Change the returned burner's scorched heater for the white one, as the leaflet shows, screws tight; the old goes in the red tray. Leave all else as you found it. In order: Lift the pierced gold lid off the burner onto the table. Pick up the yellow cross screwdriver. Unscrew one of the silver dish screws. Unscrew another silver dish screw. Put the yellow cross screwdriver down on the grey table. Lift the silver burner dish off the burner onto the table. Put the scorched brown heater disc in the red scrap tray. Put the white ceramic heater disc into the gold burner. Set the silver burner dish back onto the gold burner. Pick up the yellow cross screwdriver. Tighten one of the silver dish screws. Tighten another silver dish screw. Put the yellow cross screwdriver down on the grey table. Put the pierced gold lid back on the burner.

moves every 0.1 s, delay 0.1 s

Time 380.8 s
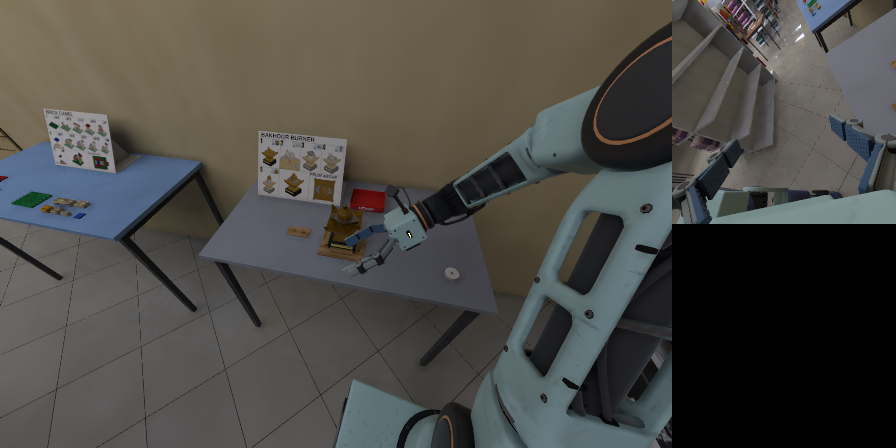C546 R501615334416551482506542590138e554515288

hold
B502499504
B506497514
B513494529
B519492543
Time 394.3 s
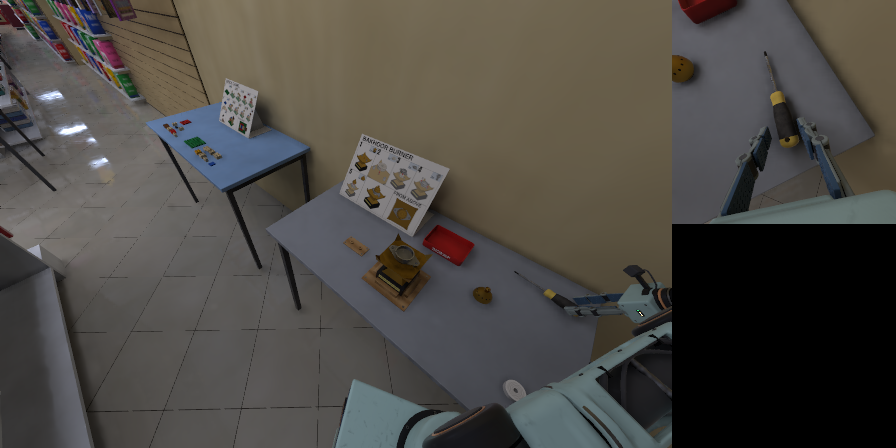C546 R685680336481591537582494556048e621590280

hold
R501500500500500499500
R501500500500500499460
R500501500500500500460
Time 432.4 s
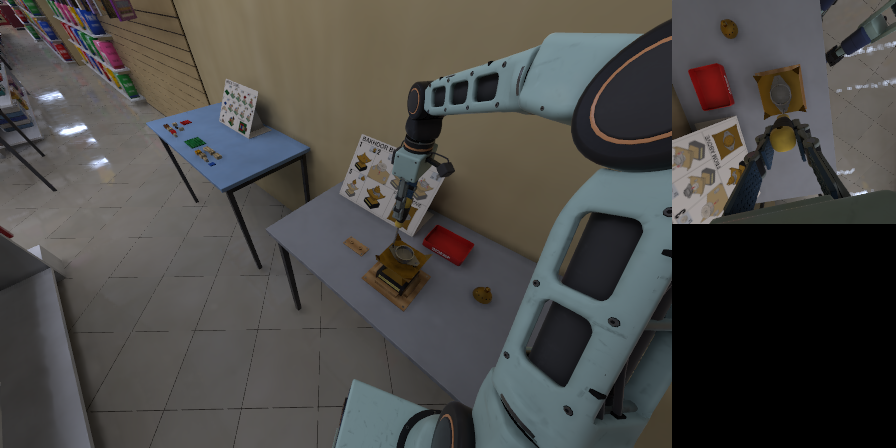C546 R541611373501600500455500410031e555516290

R500503500500439501500
R501503500499439501500
R501503500499440502500
R501503500500439501500
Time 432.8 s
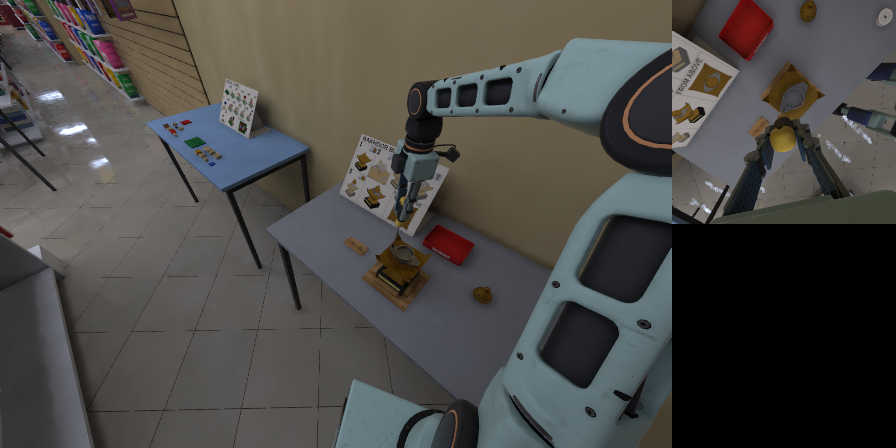C546 R542611373501600500542499409031e562519291

R501503500500443501500
R501503500500463501500
hold
hold
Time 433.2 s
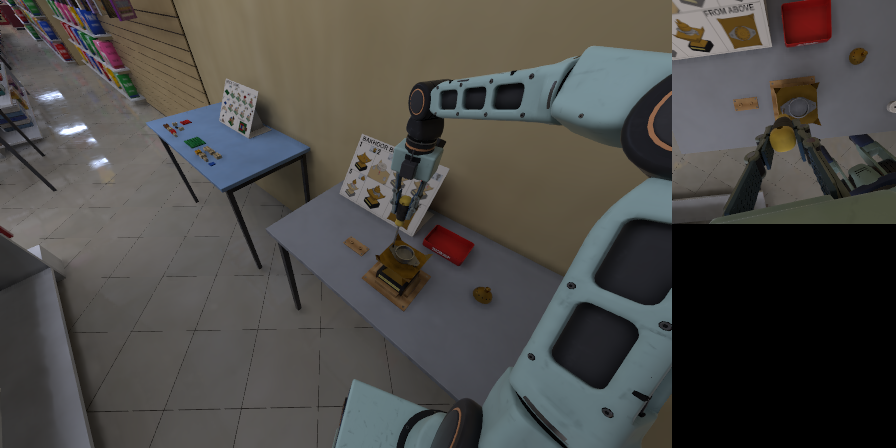C546 R542611373500600500583500444031e566520291

R500503500
R500502500
R500499500500502500500
R500495500500509500500
R500494500500528500500
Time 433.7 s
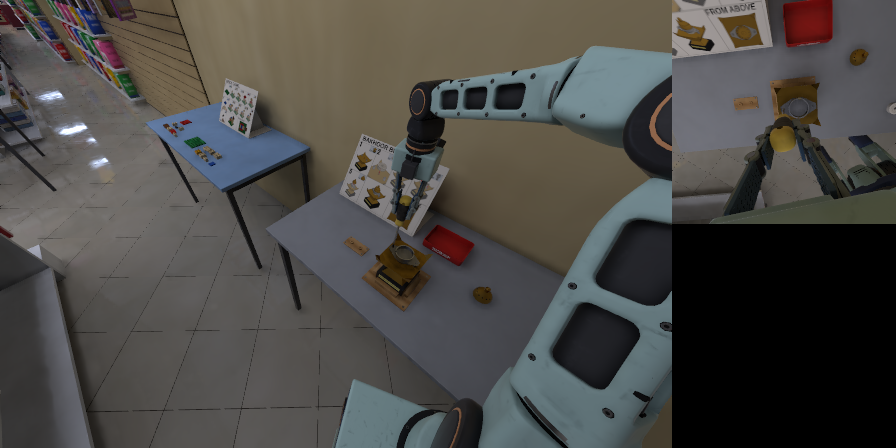C546 R542611372500600500581500441031e566520291

R500496500500548500500
R499498500500558500500
R498499500500559499500
R499499500500559499500
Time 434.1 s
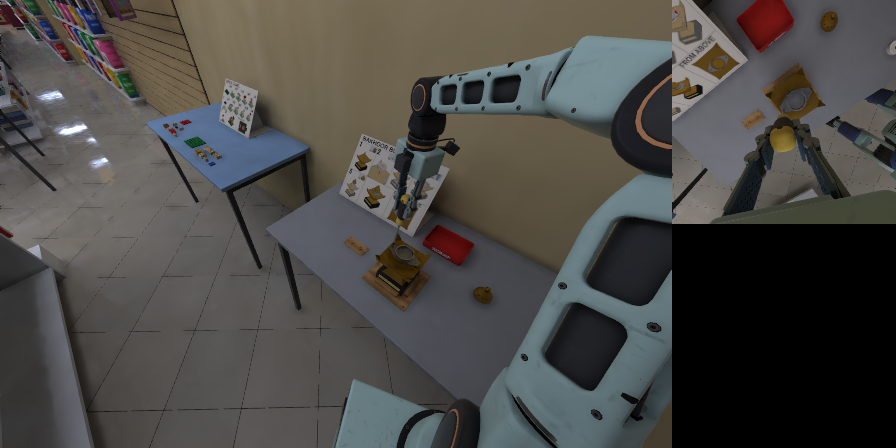C546 R542609372500600500512500401031e559517290

R499500500500559500500
R499500501500559500500
R499500501500559499500e490498500
R499500501500559499500
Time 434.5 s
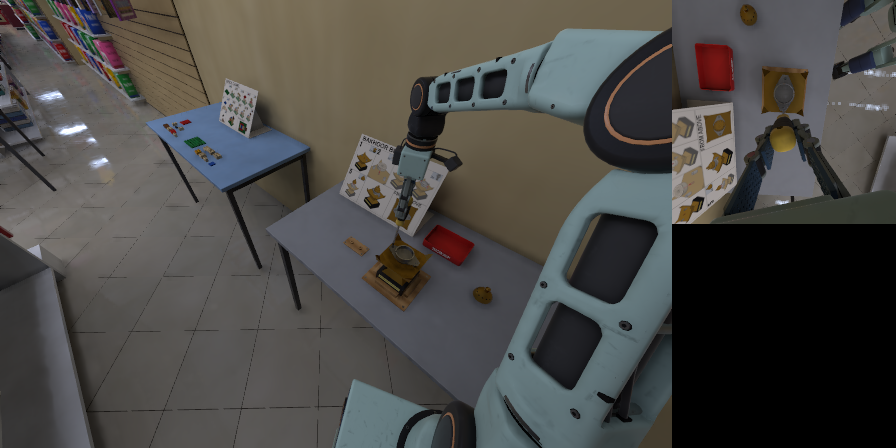C546 R541609373500600500431500427031e554516290

R500500501500560500500
R500500501500560500500
R500500501500560499500
R500500501500559499500
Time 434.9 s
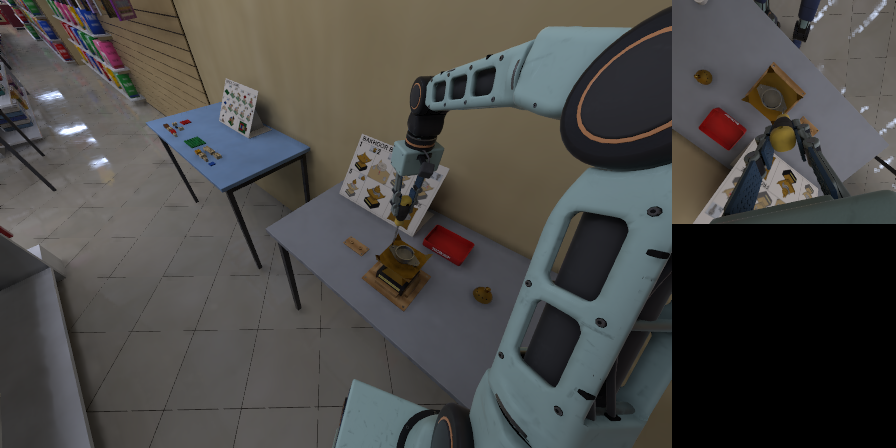C546 R541609373500600499400500497031e549515290

R500500500501559499500
R500500500501559499500
R500500500500559500500
R501500501500559500500
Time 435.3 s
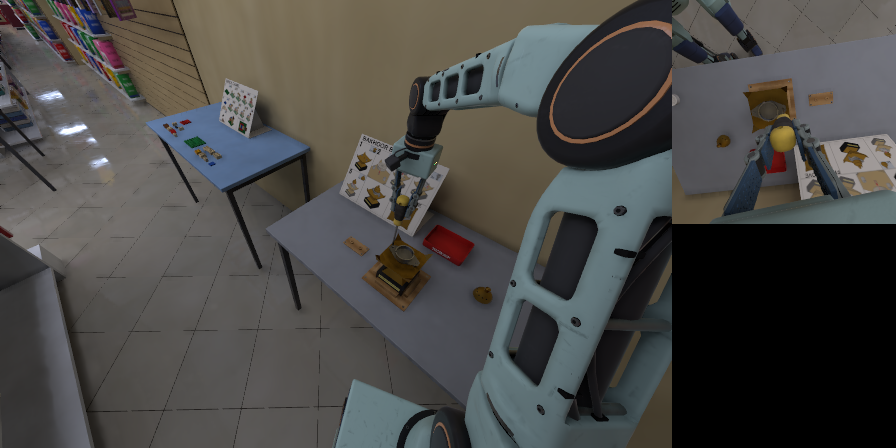C546 R541609373500600500435500576031e544514290

R501500500500559500500
R500500500500559499500
R500500499500559499500
R501500500500559499500e494499500
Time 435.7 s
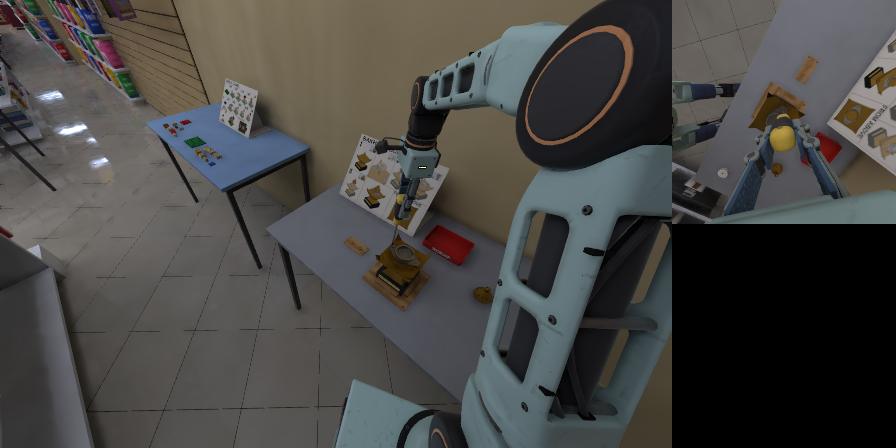C546 R541609374500600500517500598031e540514290

R501501499501555500500
R501504499501535500500
R500507500500509500500
R500506501499477500500
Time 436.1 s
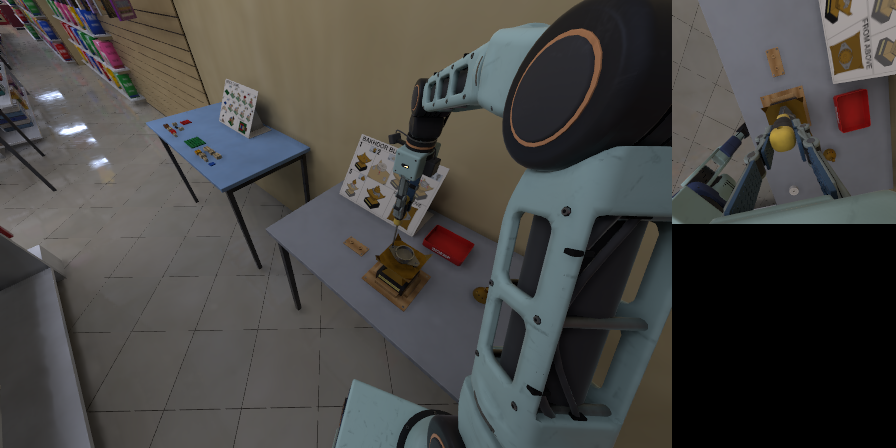C546 R542611373500600500573500569031e538514290

R499504501500452500500
R499504500500441501500
R499503501500439501500
R499503501500439501500
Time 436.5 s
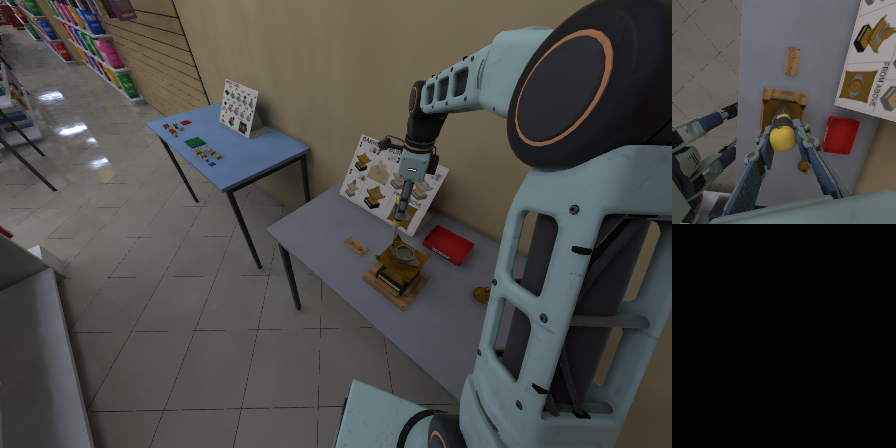C546 R541611374501600500513500599031e542514291

R499503501500440501500
R499503501500439501500
R499503501500438501500
R499503500500439501500
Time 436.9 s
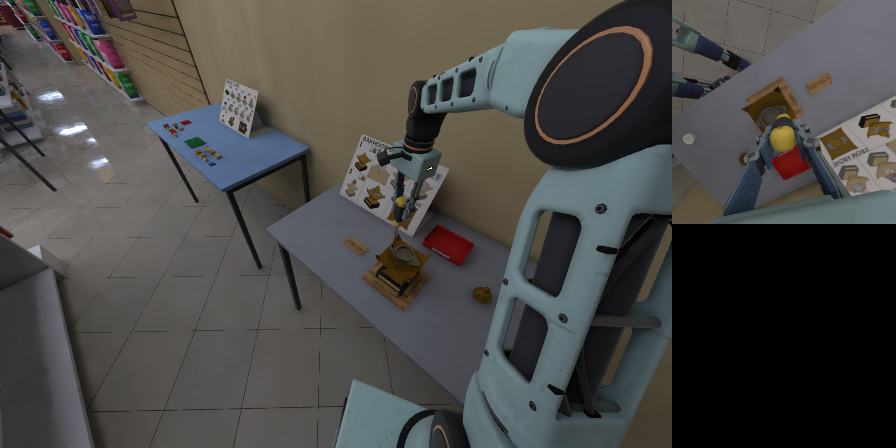C546 R541611373501600499423501564031e545515291

R499503500500439502500e515502499
R500503500500438502500
R500503500500438502500
R499503500500439501500
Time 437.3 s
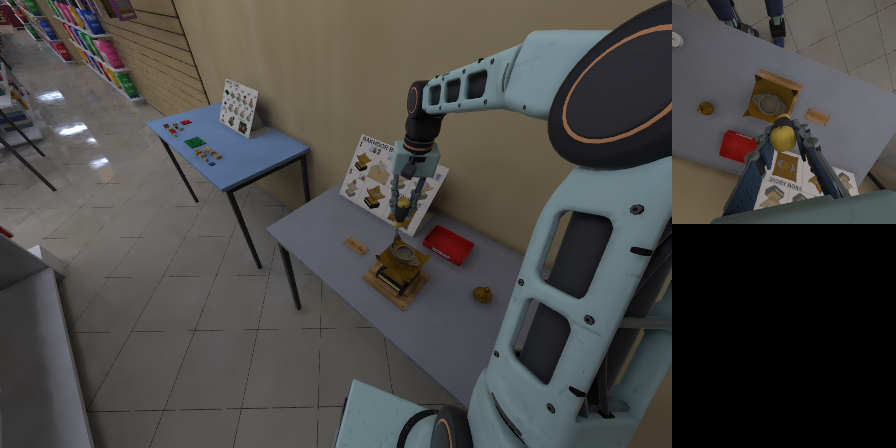C546 R541611373501600499400501491031e551515291

R499503499500439501500
R500503499500439501500
R501503499500439502500
R501503500500438502500
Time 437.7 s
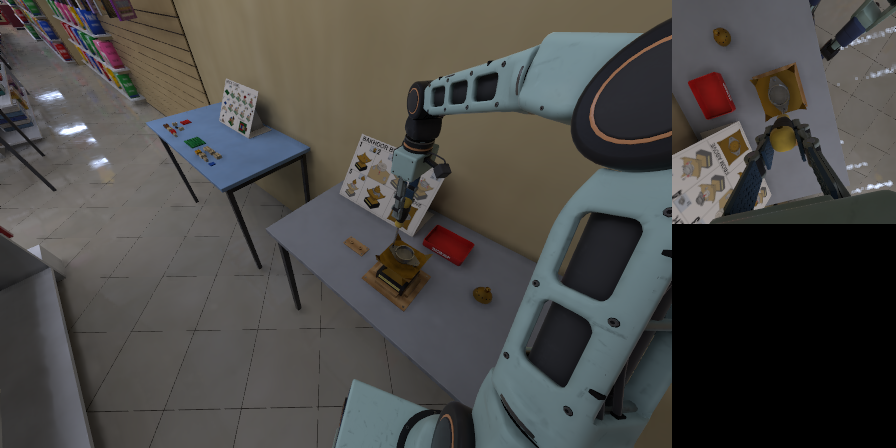C546 R541611373501600500445501417031e555516290

R500503500500438501500e519506502
R500503500500438501500
R501503500500439501500
R502503500500439501500
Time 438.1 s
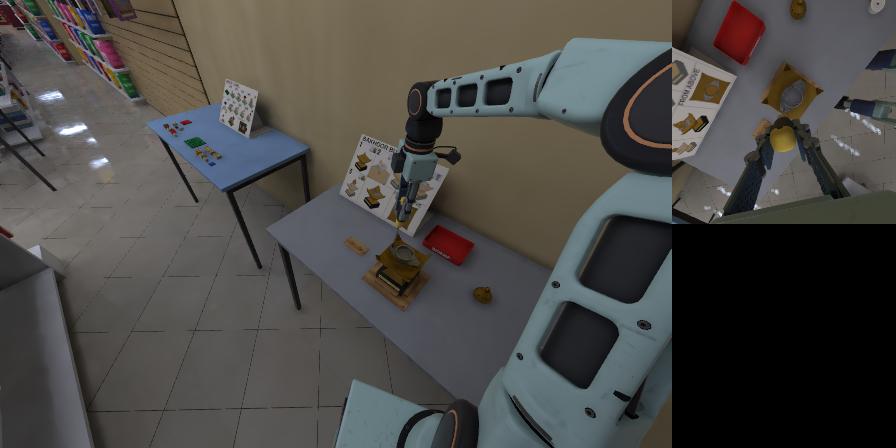C546 R542611373501600500531500405031e563519291

R501503500500443501500
R501503500500464501500
R501503501500486500500
hold
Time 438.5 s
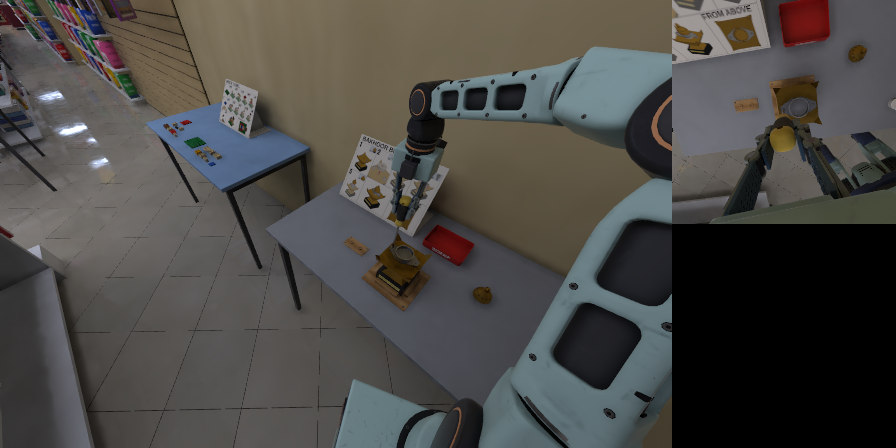C546 R542611373500600500582500443031e567521291

R500503500500499500500
R500502500500500500500
R500498500500503500500
R500493500500507500500
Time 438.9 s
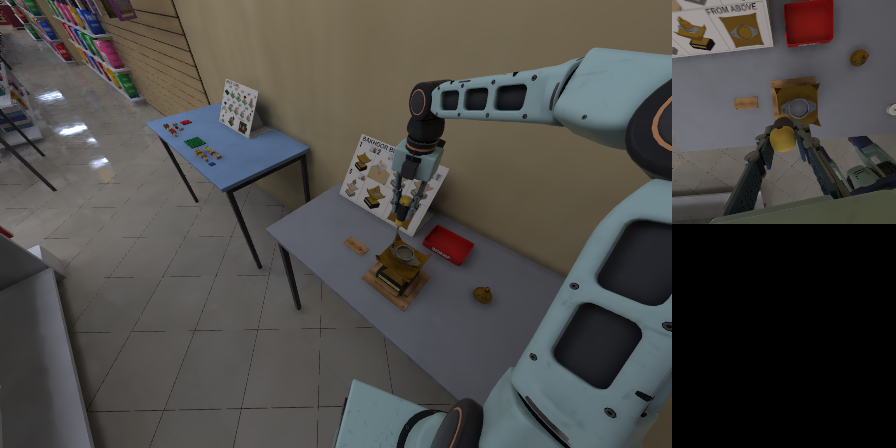C546 R542611373500600500582500443031e567521291

R501485499500514500500
R501481498500523500500
R503487497500537500500
R505495495500549500500
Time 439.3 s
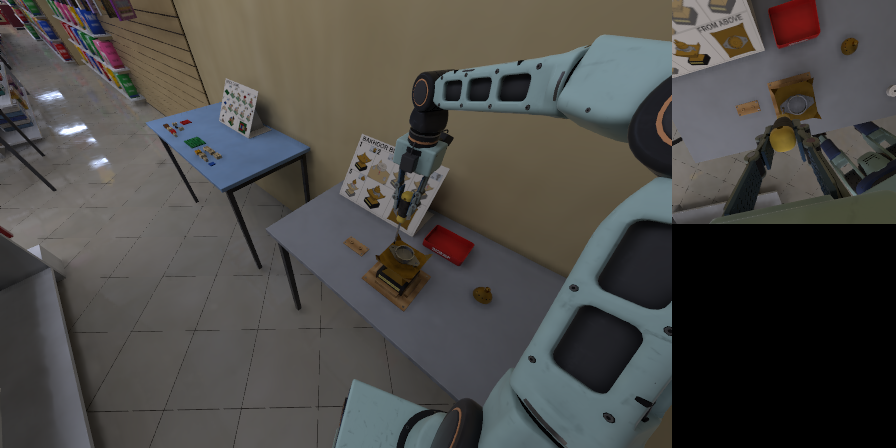C546 R542605372500600500564500423031e563517288

R505499494500554500500
R506500494500555499500
R505500494499555499500
R506500494500556500500
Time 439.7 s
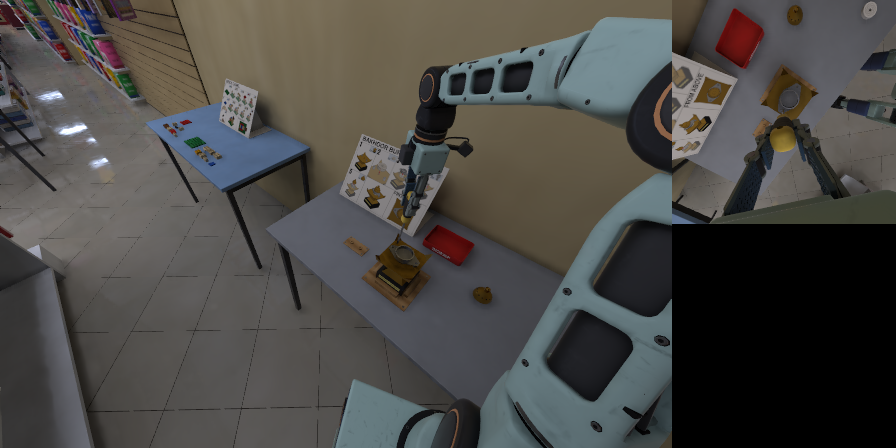C546 R545605370500600500488500401031e557514285

R506500494500555500500
R506499494500555499500e493496495
R506500494500555499500
R506500494500555500500
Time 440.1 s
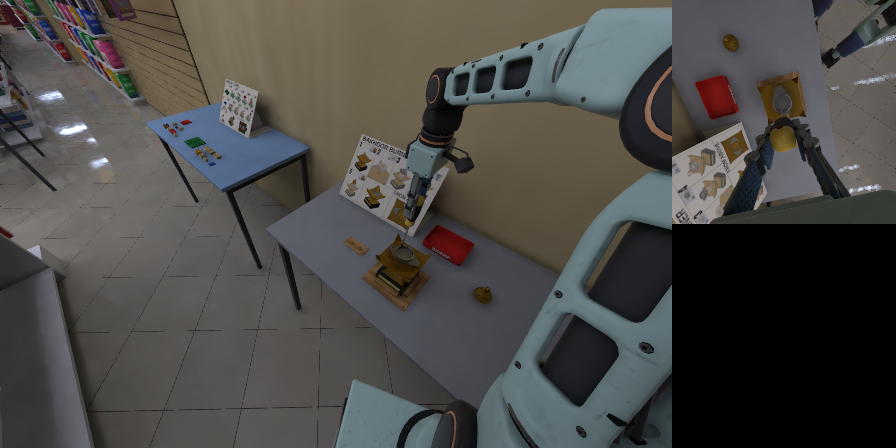C546 R548605367500600500413500450031e554512282

R506500494500556500500
R506499495500556500500
R506500495500555500500
R507500494500556499500
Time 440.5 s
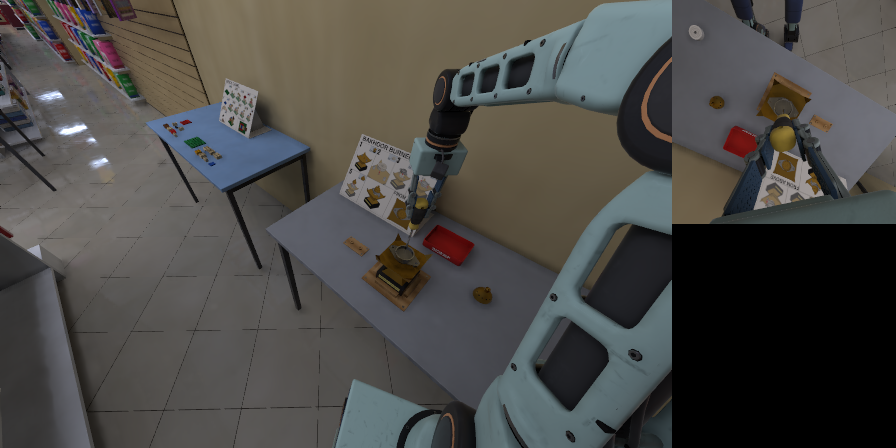C546 R550605365500600500402500521031e550510280

R507500494500555499500
R507499494500555500500
R507499494500555500500
R507500494500556500500
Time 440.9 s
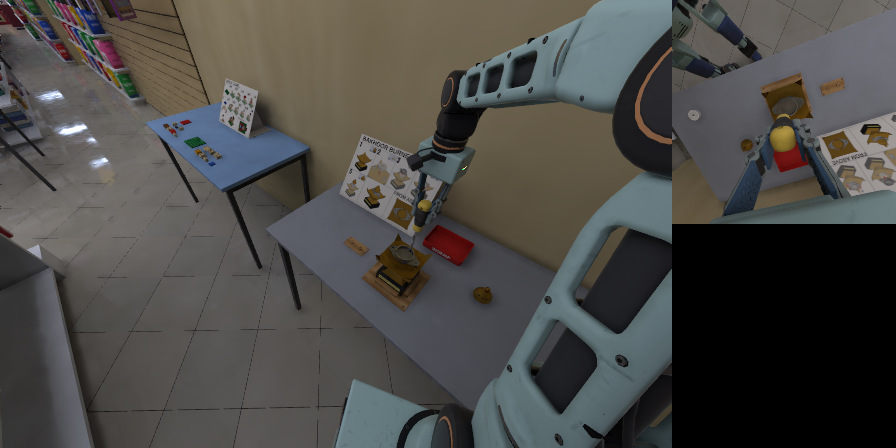C546 R553604362500600500459500591031e547509278

R507500494500555499500
R507500494500555499500
R507501494500555499500
R506503494500554500500
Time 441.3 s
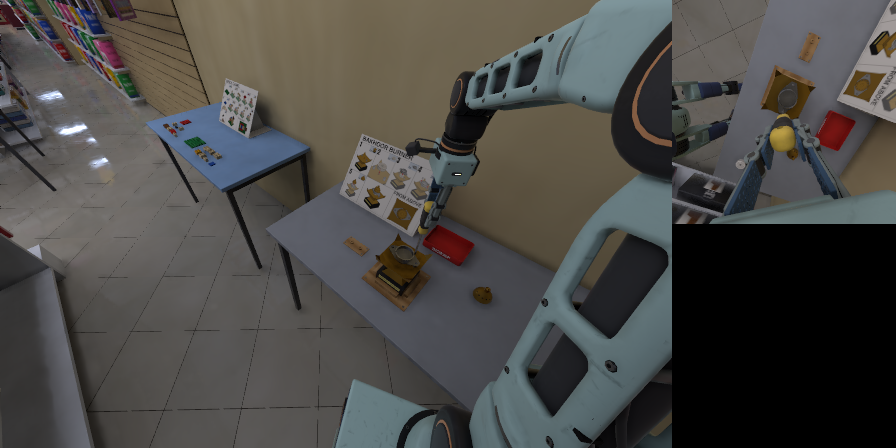C546 R556605359500600500540500592031e545508277

R504509496500545500500
R502513498500533500500
R500510500500518499500
hold
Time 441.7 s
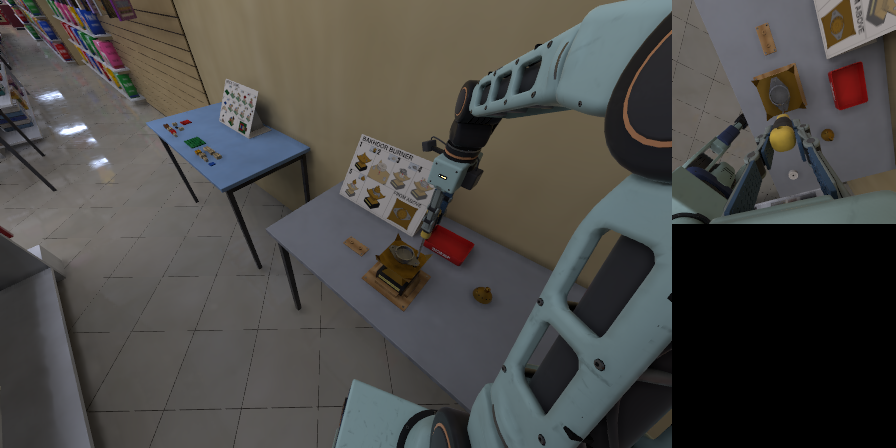C546 R557609358500600500579500562031e544508277

R500500500
hold
R500500500500500501500
hold
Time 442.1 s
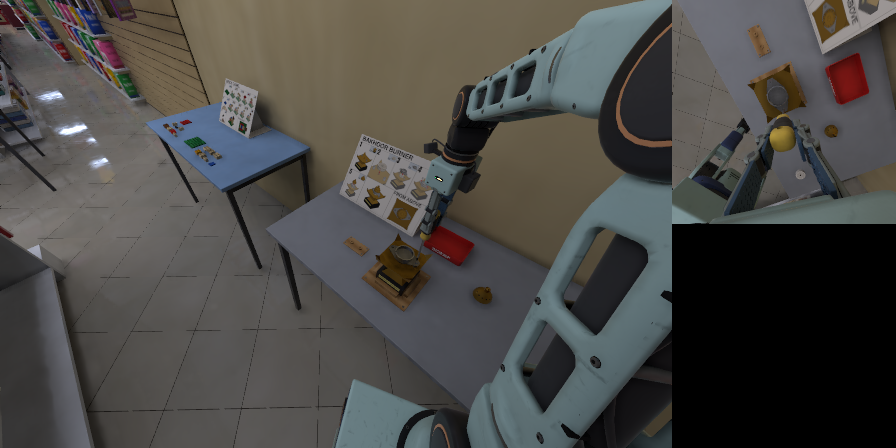C546 R557609358500600500580500561031e544508277

hold
R500502499
R501505498
R501508499
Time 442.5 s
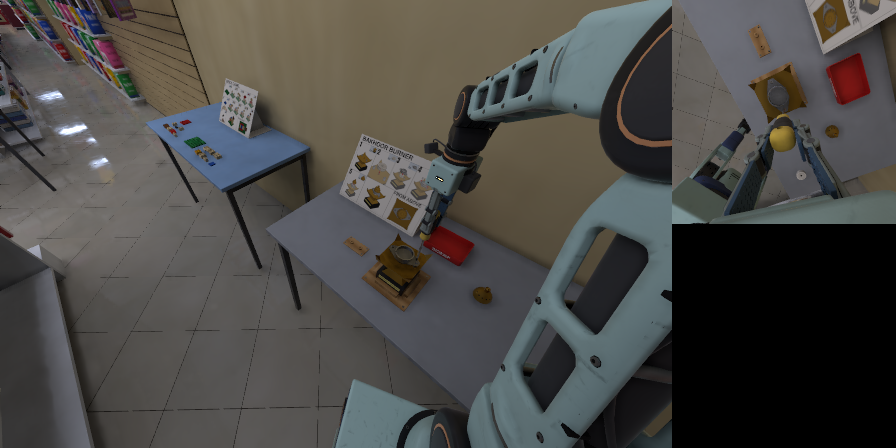C546 R557610358500600500580500560031e544508278

R500508500500496500500
R499505500500475500500e506501501
R499503500500453500500e509501500
R500503500500443501500
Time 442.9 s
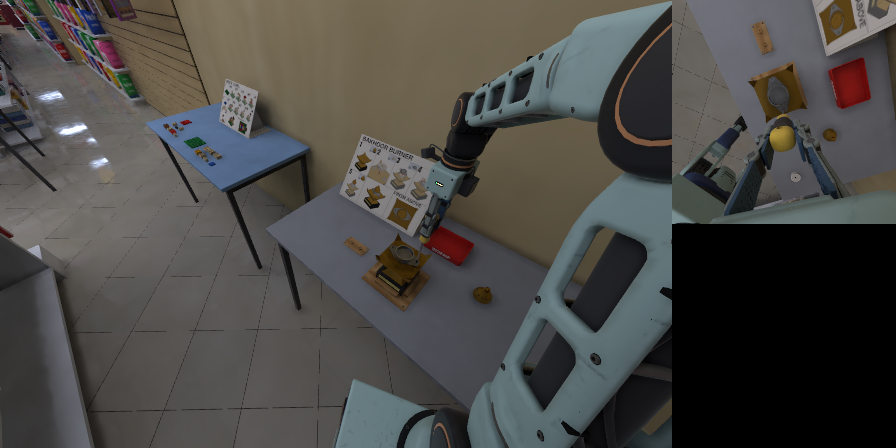C546 R558612358501600500562499578031e546509278

R499503501499440501500
R499502501499440501500
R499502500500439501500
R499502500500438501500
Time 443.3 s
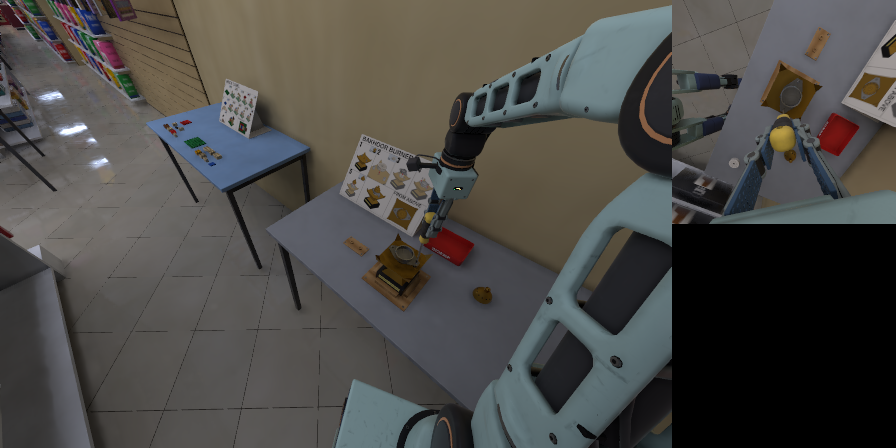C546 R557612358500600499479501598031e549509278

R498502500500439501500
R498502500500439501500
R499502500500440501500
R499502500500440501500
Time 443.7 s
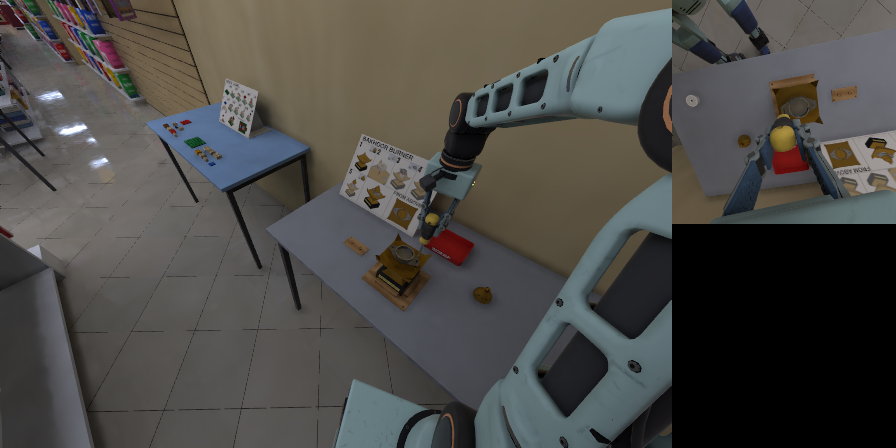C546 R557612358501600500410501544031e551509277

R499502500500439502500
R499502500500439502500
R498502500500439501500
R498502500500439501500e513502499
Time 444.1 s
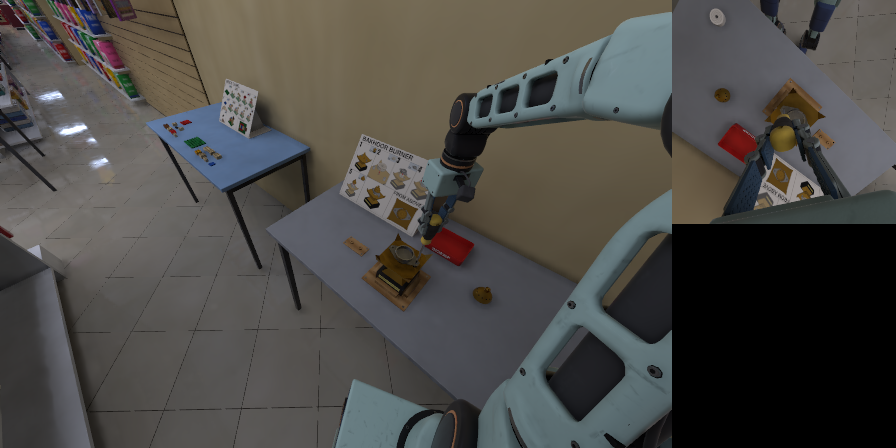C546 R557612358501600500409501458031e553509277

R499502500500439502500
R500502500499440502500
R499502500500440502500
R499502500500440502500
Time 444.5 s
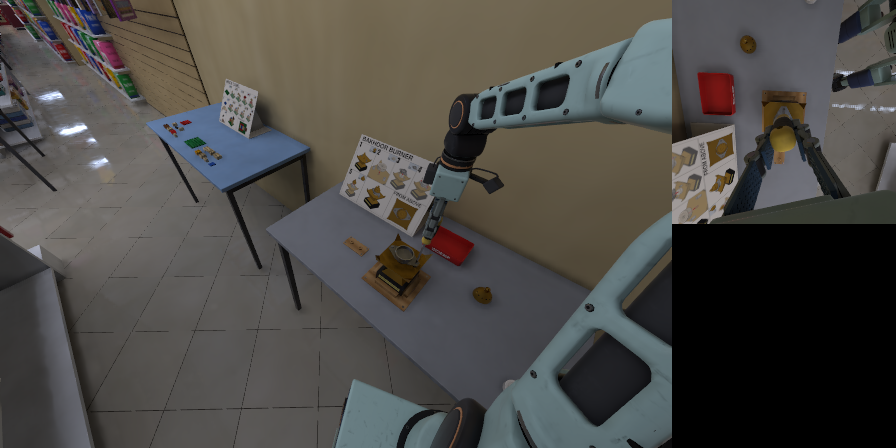C546 R557612357501600500488500401031e559510276

R500502500500439502500
R500502500499439501500
R500502501500443501500
R500502500500465501500
